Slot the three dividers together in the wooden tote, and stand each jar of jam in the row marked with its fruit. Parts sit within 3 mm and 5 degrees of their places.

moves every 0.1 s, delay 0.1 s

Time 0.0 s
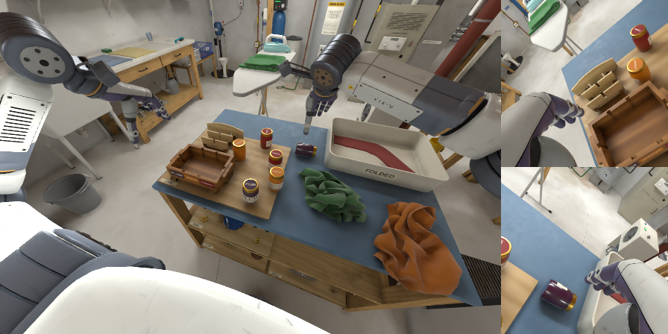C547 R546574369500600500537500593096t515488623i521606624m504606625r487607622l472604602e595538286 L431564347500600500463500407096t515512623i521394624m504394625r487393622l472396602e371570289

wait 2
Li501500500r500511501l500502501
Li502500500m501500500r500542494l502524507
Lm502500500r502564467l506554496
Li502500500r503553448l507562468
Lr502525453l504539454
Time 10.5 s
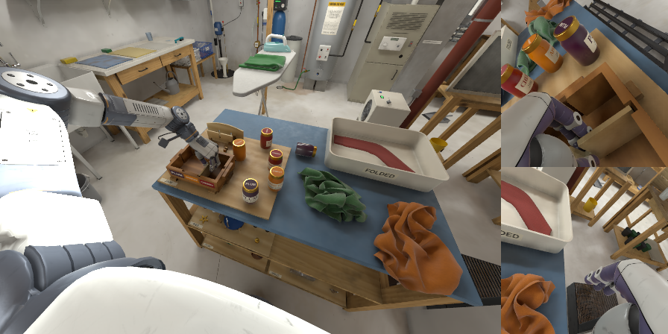C547 R627573289500600500576500565096t515488623i521606624m504606625r487607622l472604602e635548197 L457627367503600498407504537004t515464625i524445626m507445625r490458556l478458551e398536323

Lt500508500i501490500m500490500r500501502l500501501
Li500491500r500501504l500500503
L500499500t500504500i500494500l500501504
Lr500501507
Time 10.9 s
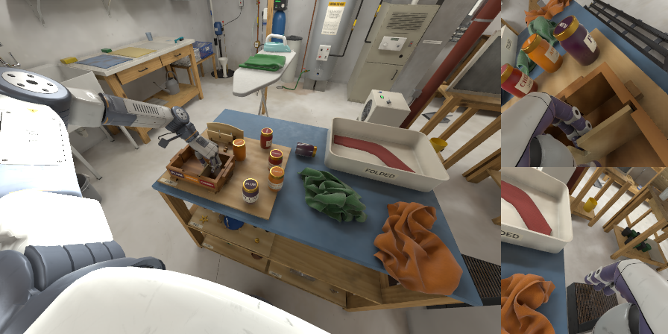C547 R627573289500600500576500565096t515488623i521606624m504606625r487607622l472604602e635548197 L457627367503600498407504537020t515471625i524436626m507436625r490459560l478459554e398536323

Ll501502505
L500496500r500501505
L500488500
L500475504500498500500l501500502
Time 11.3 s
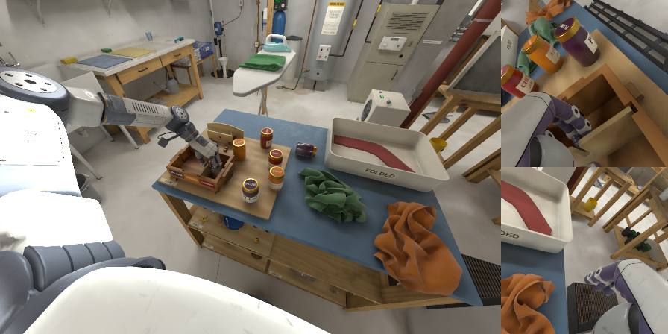C547 R627573289500600500576500565096t515488623i521606624m504606625r487607622l472604602e635548197 L457624366503600497407504537021t515471624i524436626m507435625r490460566l478461558e397535322

L501463512500496501500
L502465521500488501500
L503480530500476501500
L502494535500467501500
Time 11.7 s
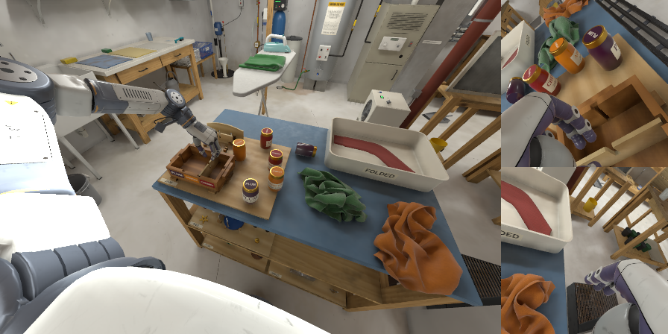C547 R627573289500600500576500565096t515488623i521606624m504606625r487607622l472604602e635548197 L457612375502600498402503519021t515471624i524436626m507435625r490460566l479461560e397530321

L502500536500465501500
L502500535500465500500e503496501
L503501535501464500500e504498503
L503502535501464501500e507497504
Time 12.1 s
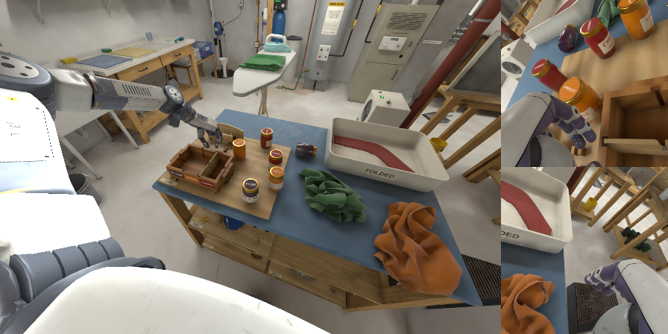C547 R627574289500600500576500565096t515488623i521606624m504606625r487607622l472604602e635548197 L458612391502600499407501463021t515471624i524436626m507435625r490460566l479461560e398529321

L503502535501464501500e515492508
L503503535501464501500e523487511
L503504535501464501500e533482514
L503506535500465501500e543483517
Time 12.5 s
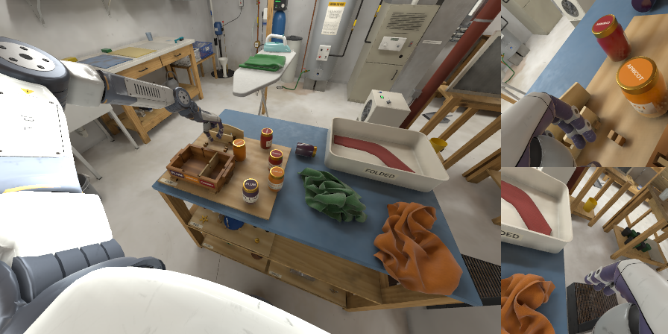C547 R627574289500600500576500565096t515488623i521606624m504606625r487607622l472604602e635548197 L459614405501600499437500422021t515471624i524436626m507435625r490460566l479461560e407525326

L503506537501466502500e551486518
L503506535501473502500e545496517
L503506528501486501500e525510513
L501506518
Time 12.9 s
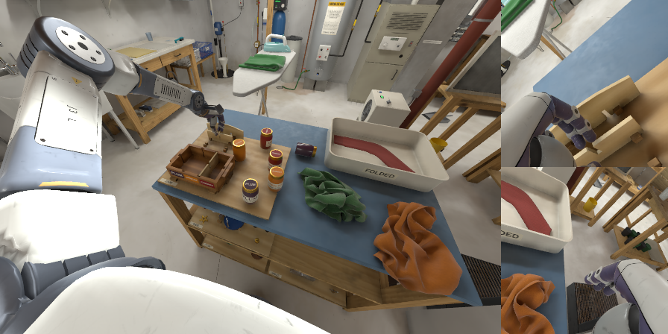C547 R627574289500600500576500565096t515488623i521606624m504606625r487607622l472604602e635548197 L460616417500600499464500407021t515471624i524436626m507435625r490460566l479461560e422524332

L499503508501499500500
hold
hold
L501500500
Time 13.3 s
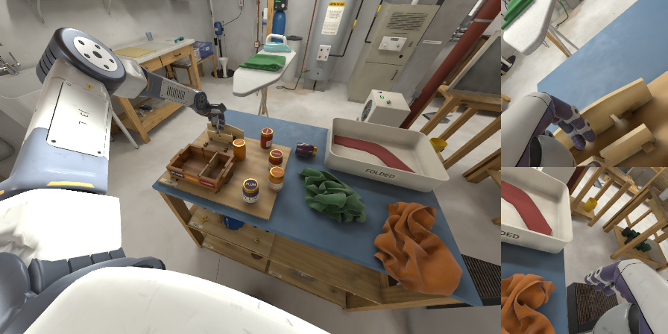C547 R627573289500600500576500565096t515488623i521606624m504606625r487607622l472604602e635548197 L461616419500600500465500407021t515471624i524436626m507435625r490460566l479461560e423525333

L500501500
L500506500
L500511500
L501516500
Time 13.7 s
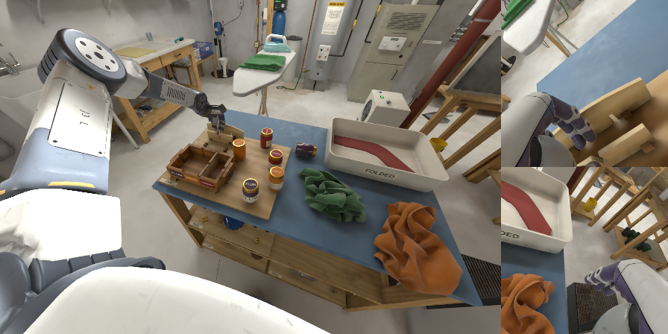C547 R627573289500600500576500565096t515488623i521606624m504606625r487607622l472604602e635548197 L461619419500600500464500407021t515471624i524436626m507435625r490460566l479461560e424526333

L501517499e514504506
L500514499e519498505
L499507500e514497503
Le505499501
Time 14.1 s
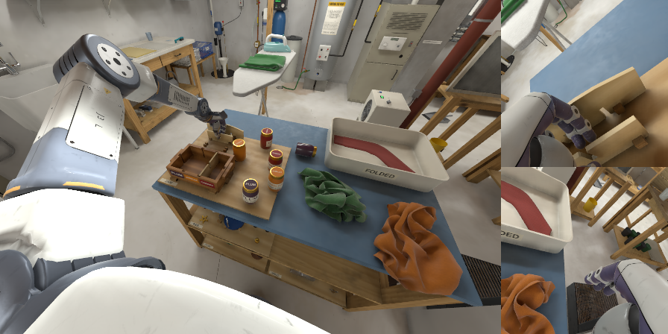C547 R627574289500600500576500565096t515488623i521606624m504606625r487607622l472604602e635548197 L460624419500600500464500407021t515471624i524436626m507435625r490460566l479461560e429527335

hold
hold
hold
R500501500 L501501500
R500505500e500504500 L501505500e500506500
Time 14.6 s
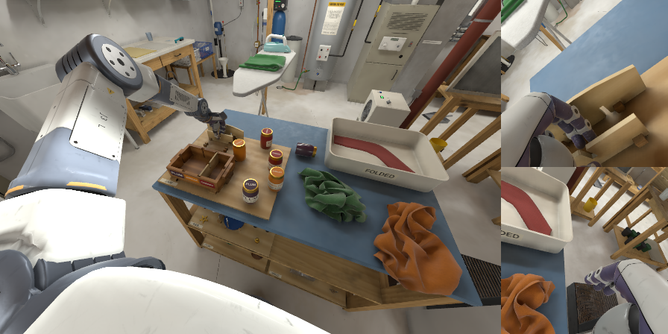C547 R627574289500600500576500565096t515488623i521606624m504606625r487607622l472604602e635548197 L461624419500600500464500407021t515471624i524436626m507435625r490460566l479461560e429527335

R500511500e500510500 L500511500e499511500
R500512500e500513500 L499512500e499512500
R500508500 L500507501e501507500
L500502500e500503500
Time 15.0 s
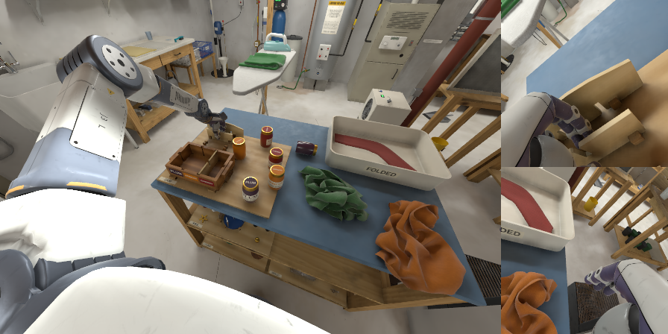C547 R627574289500600500576500565096t515488623i521606624m504606625r487607622l472604602e635548197 L461624419500600500464500407021t515471624i524436626m507435625r490460566l479461560e429527335

hold
R500499500
hold
hold
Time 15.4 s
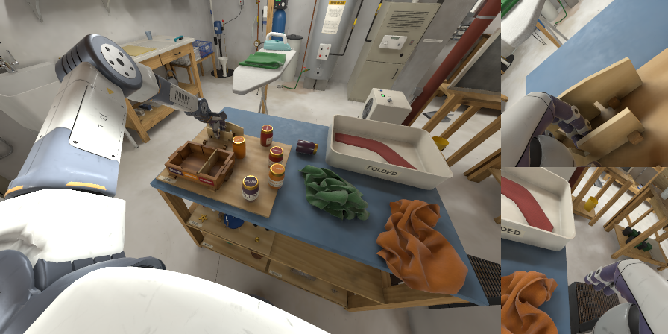C547 R627574289500600500576500565096t515488623i521606624m504606625r487607622l472604602e635548197 L461624419500600500464500407021t515471624i524436626m507435625r490460566l479461560e429527335

Lt500495500i500506500m500505500
hold
Lt500495500i500506500m500505500
Lt500495500i500506500m500505500
